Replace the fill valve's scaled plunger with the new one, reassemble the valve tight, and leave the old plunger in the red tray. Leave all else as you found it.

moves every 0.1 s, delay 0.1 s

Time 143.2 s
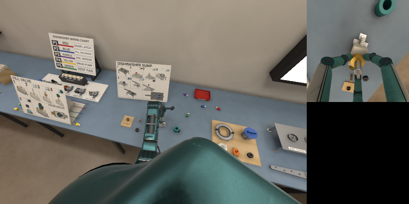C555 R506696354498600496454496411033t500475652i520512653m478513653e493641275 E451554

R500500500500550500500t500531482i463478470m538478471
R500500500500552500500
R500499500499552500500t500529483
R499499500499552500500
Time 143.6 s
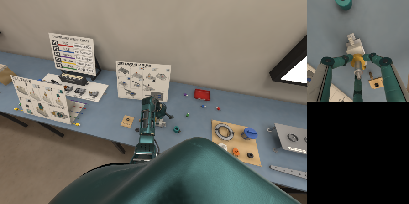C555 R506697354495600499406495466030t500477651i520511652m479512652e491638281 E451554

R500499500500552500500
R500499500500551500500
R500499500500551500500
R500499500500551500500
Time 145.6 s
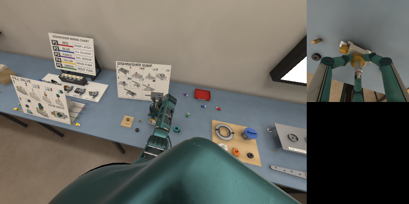C555 R506697354504600497593495463030t500477651i520511652m479512652e503633287 E451554

R501499499501552499500
R501499499501552499500
R500499498501552499500
R500499499502548499500
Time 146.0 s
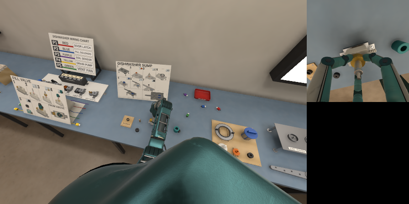C555 R506697354501600494540494409030t500477651i520511652m479512652e499639278 E451554

R500499499502530499500
R500499499501511499500
Ri462479470m537480472
Ri462479470m537480472
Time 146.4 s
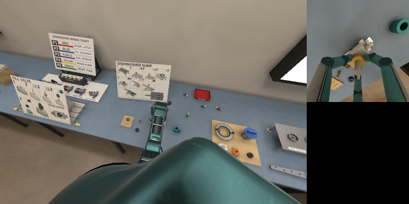C555 R506697354499600495504495400030t500477651i520511652m479512652e496641274 E451554

Rt500522489i469483480m530484482
R500499499501499499500t500508497i488494495m511494495
R500499499500498499500t500499500i500500501m500500501
R500499499500496500500t500499500i501500500m499500500
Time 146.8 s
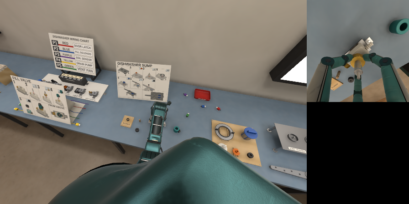C555 R506697354500600496505496400032t500476652i520512653m479512652e496641274 E451554

R500500500500492500500t500499500i501501500m499501500
R500500499500475500500t500499499i501501499m499501499
R500500499500458500500t500496499i505503499m497502499
R500500500500450500500t500495500i505503499m496502500
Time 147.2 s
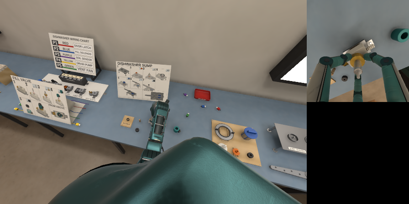C555 R506697354501600495532495405037t500473652i523513653m477513652e497641275 E451554

R500499501500448500500t500495501i504502500
R500499501500448501500t500498501
R500500501500449501500
R501500500500449500500
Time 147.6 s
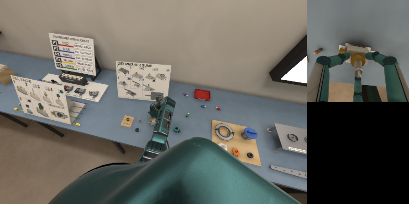C555 R506697354504600498589495455046t500468652i527515652m473515652e501637283 E451554

R501499500500449500500
R500499500500448500500
R500499500500448500500
R500500500500449500500
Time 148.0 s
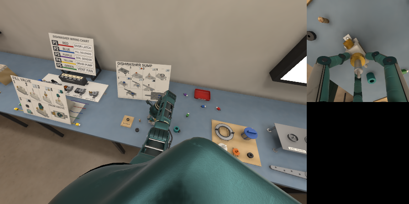C555 R506697354505600502595495531046t500468652i527516652m473515652e504628294 E451554

R499500501499449500500
R499499500499448500500
R500499500500448500500
R500500500500449500500
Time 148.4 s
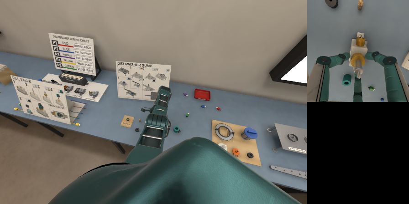C555 R506697354502600504546495589046t500468652i527516652m473515652e502618305 E451554

R499499500500449500500
R499499501500448500500
R500500500500448499500
R500500500500449499500
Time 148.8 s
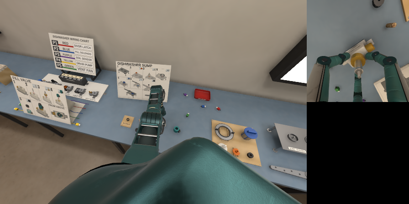C555 R506697354498600504471495595046t500468652i527516652m473515652e497617307 E451554

R499500500500449500500
R499500500500448500500
R500500499501448499500
R500500499501449499500
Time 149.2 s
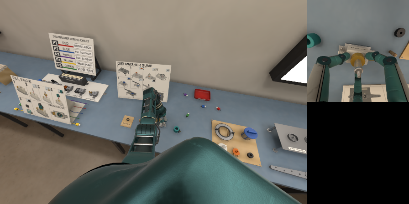C555 R506697354495600502412495547046t500468652i527516652m473515652e492626298 E451554

R500501499500449500500
R500501500500449500500
R500500500500448500500
R500500499501448500500
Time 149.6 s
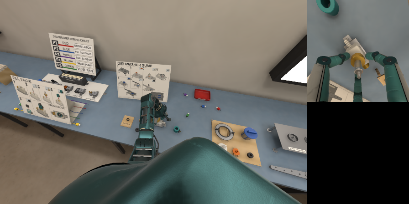C555 R506697354495600498404495472046t500468652i527516652m473515652e491635286 E451554

R500500499501449500500
R500500499500449500500
R500500500501452500500
R500500501501470500500
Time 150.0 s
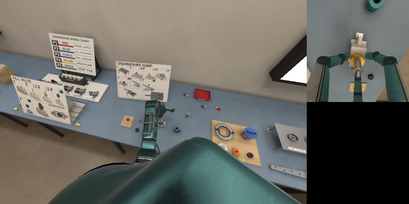C555 R506697354498600495451495413046t500468652i527516652m473515652e492641277 E451554

hold
hold
hold
Rt500504500i496498500m504498500
R501500499
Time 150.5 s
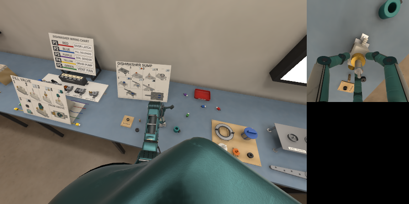C555 R506697354499600496467496406046t500468652i527516652m473515652e494641275 E451554

R501500499500502500500t500504500i496498500m504498500
R500500499500503500500t500504500i496498500m504498500
R499500500500504500500t500504500i496498500m504498500
R500500500500509500500t500504500i496498500m499500500
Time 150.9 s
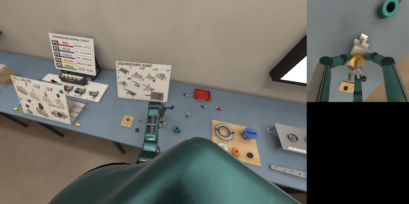C555 R506697354498600496464496407036t500473652i523513652m477513652e493641275 E451554

R500501500499526500500t500505498i492496497m507496497
R500501499499543500500t500517492i477487487m523487487
R500500499500550500500t500528484i466480475m536479475
R500500500500552500500t500531482i464479472m538478472
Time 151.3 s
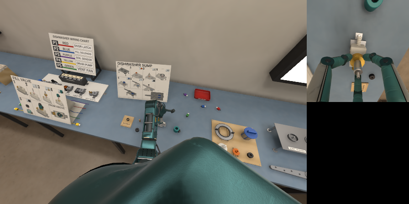C555 R506697354496600496433495426032t500475652i520512652m479512652e492640277 E451554

R500500500500552500500m536479472
R500500500500552499500m536479473
R501500500499552500500
R501500500499550500500
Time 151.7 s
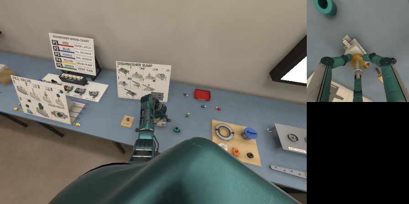C555 R506697354495600500400495495030t500476652i519511651m480512651e490635287 E451554

R501499500499543500500
R501500500499534500500
R503500499499523500500t500532482i469482477
R501500500500514500500t500530483i466480475m536478472
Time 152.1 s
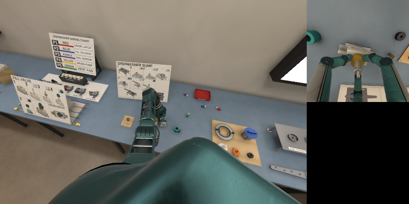C555 R507697354496600502416495554029t500476651i519511650m479512652e492627297 E451554

R501501501500507500500
R501501502500503500500t500527485m538477472
hold
hold
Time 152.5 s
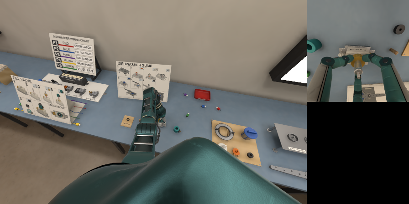C554 R506697354497600502423496564028t500479650i518510650m478513652e492626299 E451554

R501502502500507501500
R501502502500513501500
R501502501500514500500
R501503502501513500500t500526485i466482475m538477471
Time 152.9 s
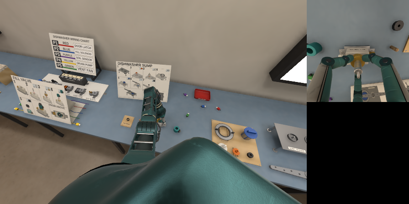C554 R506696354497600503430496571028t500479650i518510650m478513652e493624301 E451554

R502503502500509501500i467482476m538477471
R503503502500505501500i467483476m538477471
Ri467483476m538477471
Ri467483476m538477470
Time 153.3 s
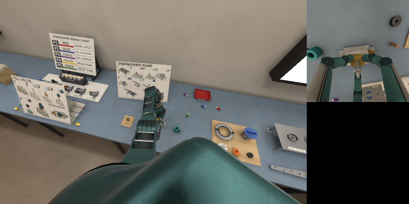C554 R506696354497600503436496577028t500479650i518510650m478513652e493623302 E451554

Rt500520490i473487484m531481480
Rt500507497i490495496m512493495
R503503502500503500500t500499500i500500501m500500501
R502503502500504500500t500499500i501500500m499500500
Rt500498500i500500499m499501500
R501503502500502501500t500497500i500500498m499501499
